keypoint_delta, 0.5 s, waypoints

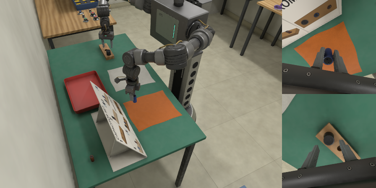R -264 924 1451, -1 100 1, -100 -1 9, 55. L -47 908 869, 1 100 0, 27 -1 96, 24. Base. Camera 1032, 0 71 70, 100 0 0

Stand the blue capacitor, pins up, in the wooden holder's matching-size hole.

R500500500500500500500500500 L343499630493500476506499522 B500500500
